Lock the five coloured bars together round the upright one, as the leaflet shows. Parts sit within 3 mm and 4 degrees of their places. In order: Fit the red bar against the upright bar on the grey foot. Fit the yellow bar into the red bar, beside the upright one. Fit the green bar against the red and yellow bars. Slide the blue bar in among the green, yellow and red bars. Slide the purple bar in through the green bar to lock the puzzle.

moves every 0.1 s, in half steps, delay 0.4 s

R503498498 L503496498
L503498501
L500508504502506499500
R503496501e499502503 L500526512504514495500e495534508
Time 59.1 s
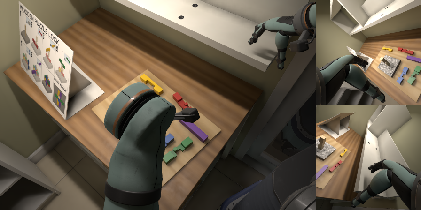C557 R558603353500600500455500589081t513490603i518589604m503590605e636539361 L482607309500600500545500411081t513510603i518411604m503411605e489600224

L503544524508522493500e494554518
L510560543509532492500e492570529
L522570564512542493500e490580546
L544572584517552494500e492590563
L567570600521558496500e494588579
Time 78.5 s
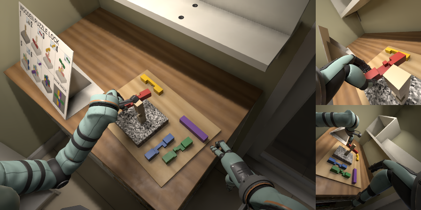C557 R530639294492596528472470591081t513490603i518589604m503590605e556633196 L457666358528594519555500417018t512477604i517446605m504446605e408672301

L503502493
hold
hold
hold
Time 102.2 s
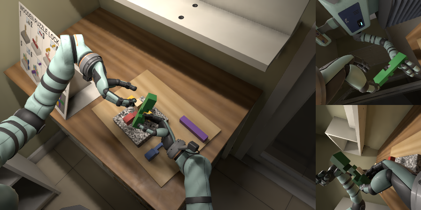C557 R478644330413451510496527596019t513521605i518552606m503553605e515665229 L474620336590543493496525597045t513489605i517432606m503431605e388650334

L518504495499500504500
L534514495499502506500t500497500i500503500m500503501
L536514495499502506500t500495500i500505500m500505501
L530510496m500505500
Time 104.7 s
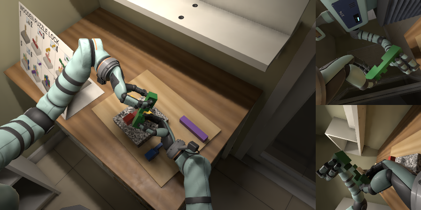C557 R478644330413451510496527596018t514521605i518552606m503552605e515665229 L484625336588547491496526597018t513478604i518447606m503446605e395650335

Rt500499500i500502500m500502500
Rt500498500i500502500m500503500
Rt500497500i500502500m500503500
Rt500495500i500509499m500507500
Rt500498500i500507499
Rt499500500
Ri500501500
hold
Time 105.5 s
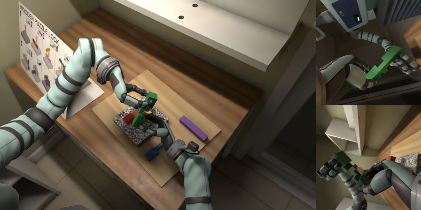C557 R478644330413451510496527596025t514518605i518555606m503556605e515665229 L484625336588547491496526597018t513478604i518447606m503446605e395650335

hold
R523510495t500496500i500504500m500504500
R545524491502500498500t500499500i500502500m500502500
R546526493508496487500t500494500i500506500m500506500
R538522498514490474500 L500498498500498502500
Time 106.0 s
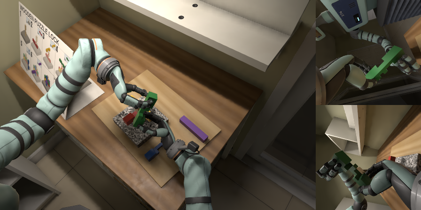C557 R478644330413451510496527596033t513516605i518562605m503562605e515665229 L484625336588547491496526597018t513478604i518447605m503446605e395650335

R525516502519486463500 L499498508499496510500
R513512504524484454500 L497500519497492521500
R509512505523482452500 L492504531494486531500
R509512505523482452500 L490510544494482539500e492454531
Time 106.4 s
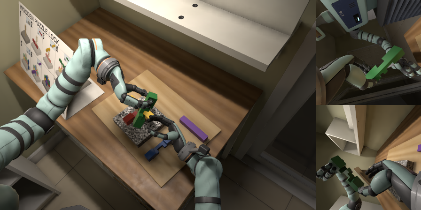C557 R486650329410458506496524597040t513513605i518566606m503566606e517664230 L484625336588548491496526597018t513478604i518447605m503446605e395650335

R507510503525484450500 L490520554492482544500
R507510503525484450500 L488528558493480546500
R507510503523482452500 L487530561493480548500
R507510503523482452500 L484530559493480548500
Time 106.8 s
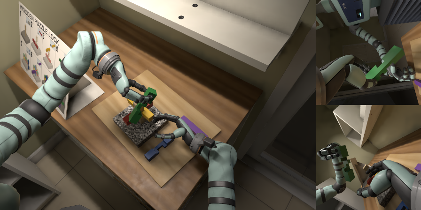C557 R489655330401490489488509599045t513510605i518568605m503568606e523656238 L483627342578563496483527595018t513478604i518447605m503446605e393645339

R507510503525482452500 L486532555493478548500
R504510501525482452500 L487534546493478548500
R502512500523484452500 L483546537495480545500
R504512499523484452500e512476510 L481556525494482543500
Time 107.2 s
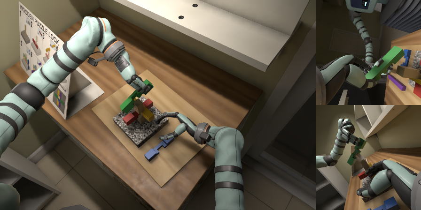C557 R491659331407530478476497597045t513510605i518568605m503568606e526647245 L479635356551586501460523589018t513478604i518447605m503446605e392633345

R504512499525482450500 L486554512495484537500t503482495i499512496
R502512500525482452500 L494548503498488527500
R502512500523482452500 L506536489500494514500
R502514500523482452500 L517522479
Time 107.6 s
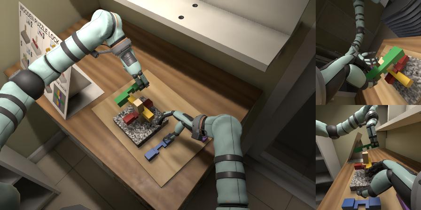C557 R493664332428566476461491592045t513510605i518568605m503568606e528642249 L474646366517599500441510580018t513478604i518447605m503446605e396624349

R502516500525482452500 L512510484
R502516498524484454500 L503500492500500500500
R500512498521486461500 L501496496
R500510498517488467500
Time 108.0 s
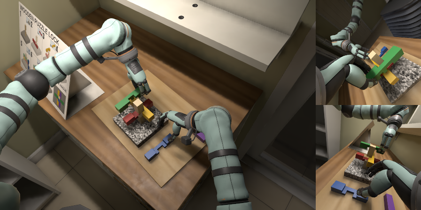C557 R495669333462591483445492583045t513510605i518568605m503568606e530638250 L474656366500600499434501576018t514478605i517447606m503447605e399624349

R502504498510494482500
R502498498503498495500
R499496496
Lt501483495
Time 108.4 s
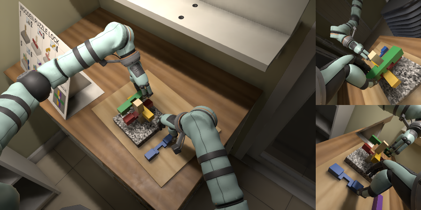C557 R496673334495600497434499575045t513510605i518568605m503568606e531638249 L475658365500600499434501575018t514478605i517447606m503447605e400625349

hold
hold
L505498491500510502500
L508500487499520504500
L510500486499522504500
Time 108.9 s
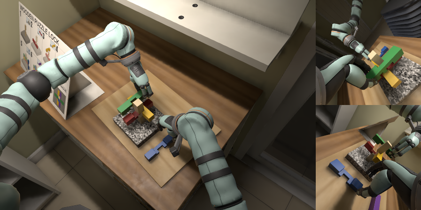C557 R496674334500600500433500574045t513510605i518568605m503568606e532638248 L475658365500600499434501576018t514478605i517447606m503447605e400625349

L510500486498518502500
L506498487
L502498488500500500500
L501496490500492500500
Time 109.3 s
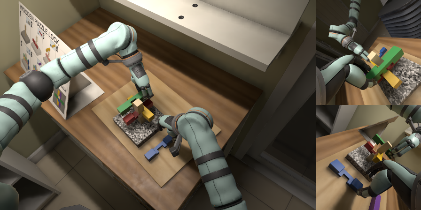C557 R496674334500600500433500574045t513510605i518568605m503568606e532638248 L476658364498600498440500580018t513478605i517447606m503447605e403624349

L501496494500484500500
L503498493502482498500
L503498492503484495500
L501502494507492493500
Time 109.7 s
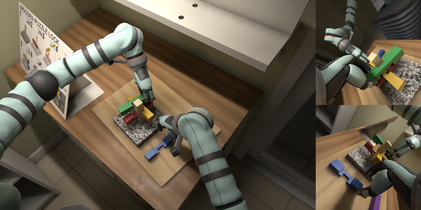C557 R496674334500600500433500574045t513510605i518568605m503568606e532638248 L477659362497600498447500585018t513478605i517447605m503447605e406624349

R500498498 L499504496509498493500
L499508496505500495500
L499510496501500496500
L499510496500500500500
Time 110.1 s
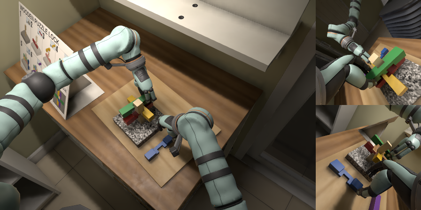C557 R496674334500600500433500574045t513510605i518568605m503568606e532638248 L478659361499600499437500578018t512478605i517447605m503447605e403626348

L499508496
hold
hold
hold
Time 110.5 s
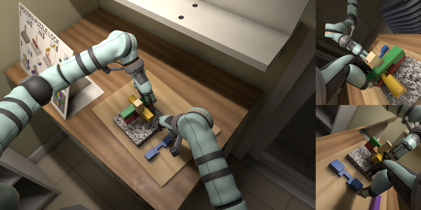C557 R496674334500600500433500574045t513510605i518568605m503568606e532638248 L478661361503600503436500577018t512478605i517447605m503447605e400629347

hold
hold
Lt504482494m501504499
hold
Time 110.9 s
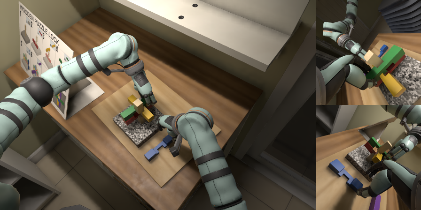C557 R496674334500600500433500574045t513510605i518568605m503568606e532638248 L478663361503600502436500577018t512478605i517447605m503447605e400629347

hold
L500488498
L500480498
L501478496496500503500
L502482498495502507500
L498486498493510507500
L494490501495518507500
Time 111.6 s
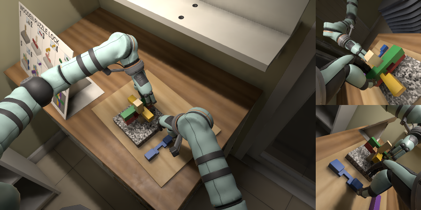C557 R496674334500600500433500574045t513510605i518568605m503568606e532638248 L478662361503600502436500577018t513478604i517447605m504446605e400629347

L494492503499518504500
L495494505500512502500
L493494507500500500500
L489492510502486498500t500483495
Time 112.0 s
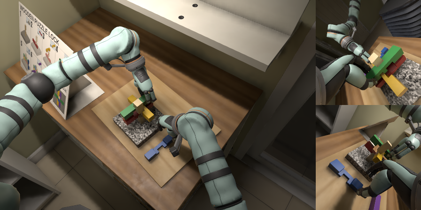C557 R496674334500600500433500574045t513510605i518568605m503568606e532638248 L478659361499600498439501579018t514477604i517446606m504446605e403626348

L489492510503480495500
L489492508501478496500
L492494503502486498500
hold
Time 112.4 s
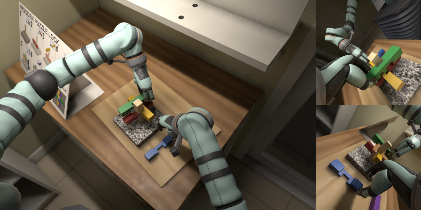C557 R496674334500600500433500574045t513510605i518568605m503568606e532638248 L477658363497600498445500584018t515477604i517446606m504446605e406624349

L502496498
hold
hold
hold
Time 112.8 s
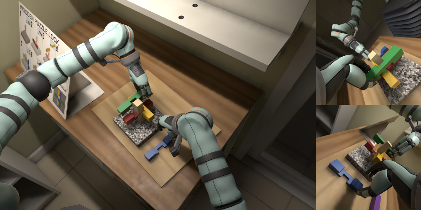C557 R496674334500600500433500574045t513510605i518568605m503568606e532638248 L475657365500600499434501575018t513477604i517446606m504446606e400625349

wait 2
L505498491496510501500
L508502487494520501500
L510502484496522503500
L510500484496518503500
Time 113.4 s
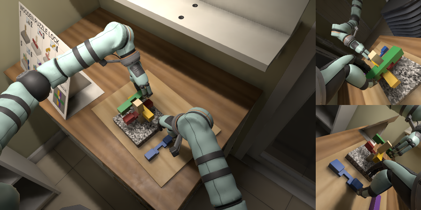C557 R496674334500600500433500574045t513510605i518568605m503568606e532638248 L475657365500600499434501575018t513477604i517446606m504446606e400625349

L506498487498510500500
L503496490500500500500
L501496492500490500500
L501498492500484500500
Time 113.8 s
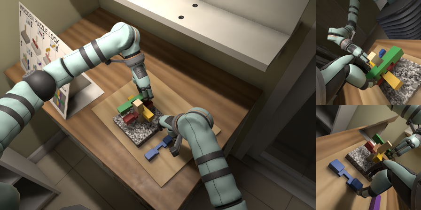C557 R496674334500600500433500574045t513510605i518568605m503568606e532638248 L477658363498600496445503584018t513477604i517446606m504446606e405624349

L501498492502484498500
L503500492503486495500t506482495m500505498
L503502492507490493500
L499504494509496491500
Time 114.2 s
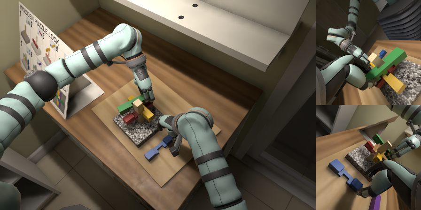C557 R496674334500600500433500574045t513510605i518568605m503568606e532638248 L477659362498600495443503582018t511478604i517447605m504446606e405624349

L497506496505500493500
L497510496
L499510496
L501508496500500502500
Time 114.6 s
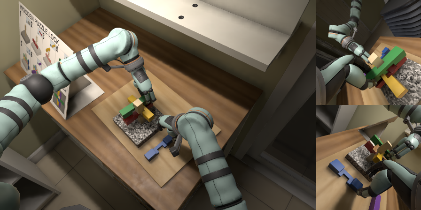C557 R496674334500600500433500574045t513510605i518568605m503568606e532638248 L478660361503600499436503577019t512478604i517448605m504447605e401627348

L499504496
hold
hold
hold
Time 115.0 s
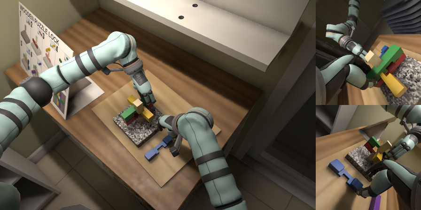C557 R496674334500600500433500574045t513510605i518568605m503568606e532638248 L478662361505600500436503577018t514478605i517447605m504447605e400629347

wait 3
Lt501491498i500506499m500502500
Lt500501500i500501500m500501500
Li500499500m500499500
Lt500502500i500499500m500498500
Lt500501500i500498500m500497500
Lt500502500i500497500m500497500
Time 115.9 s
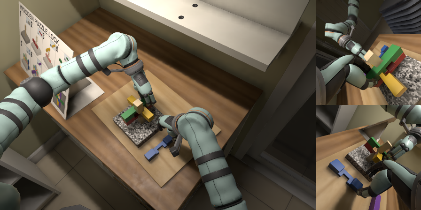C557 R496674334500600500433500574045t513510605i518568605m503568606e532638248 L478663361504600500436503577019t514478605i517447606m504447605e400629347

Lt500505500i500493500m500494500
Lt500503500
Lt500501500i500496500
Lt499499500
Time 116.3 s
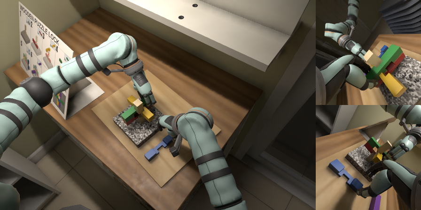C557 R496674334500600500433500574045t513510605i518568605m503568606e532638248 L478663361504600500436503577023t513480605i517445606m504445606e400629347

hold
hold
Lm499500500
hold
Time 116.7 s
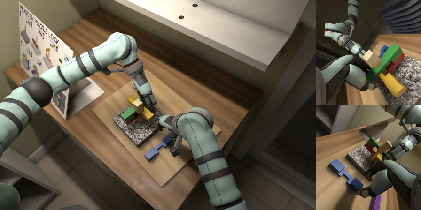C557 R496674334500600500433500574045t513510605i518568605m503568606e532638248 L478663361504600500436503577032t513483605i517438606m504439606e400629347

hold
R500516498 L500470498t500504500i500496500m500496500
R500536498t500504500i500497500m500497500 L500444498498498500500t500502500i500499500m500498500
R500536498i500499500m500499500 L499438496494488499500t500507500i500494500m500493500
R500530498t501509498i500495499m500497499 L501442494490474499500e489486506
R498526498t500501500i500499500m500499500 L503450493486460500500e482494503
R500520498t500505499i500496499m500497499 L503458493484452500500i500498499m500499499
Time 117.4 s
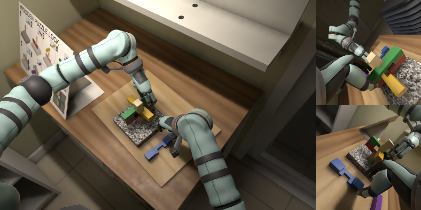C557 R496677334500600500433500574045t513510605i518568605m503568606e531639248 L478659361504600500436503577035t512484605i517437606m503437606e400628348

R501510496t499500500i500499500m500498500 L505460493484450500500
Rt500504500i500496500m500495500 L505460493482448499500
Rt500503500i500496500 L505462491482448499500
R500496498t500503500i500496500m500495500 L505462491482448499500
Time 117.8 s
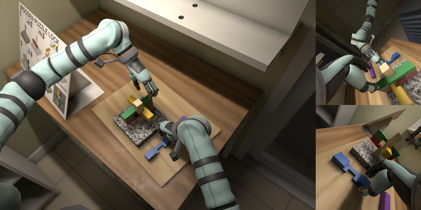C557 R496684335500600500433500574036t513516604i518565605m503566605e529643248 L478647360505600492420509559045t512489605i517432606m503431606e396624349

Rt500503500i500496500m500495500 L505460491482448499500
Rt500503500i500496500m500495500 L503462492482450499500
Rt500503500i500496500m500495500 L503462492482450499500
Rt500504500i500496500m500495500 L505462491482448499500
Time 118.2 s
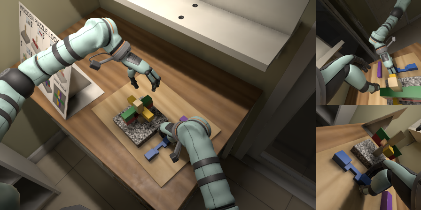C557 R496685334500600500433500574029t513519604i518560605m503561605e528643247 L480639358510598482403514522046t512490605i517431605m503432605e389622349

Rt500499500i500496500m501500500 L505462491482448499500
Rt500501500i500501500m500499500 L505460491482448499500e492474503
Rt500507498i500497499m500498499 L505460491482450501500
R500494498t501515496i499494498m500495498 L505462491482450501500
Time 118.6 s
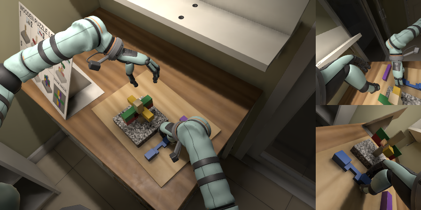C557 R496685334500600500433500574022t513522604i518556605m503556605e528643247 L481631357520595474403515480046t512490605i517431605m503432605e382617350

R500476498t501517495i499491497m500494498 L504462489482448499500
R499456496 L503462490484448498500
R501450496i500490497m500493498 L503466492486456500500
R500454498 L503472492488466500500
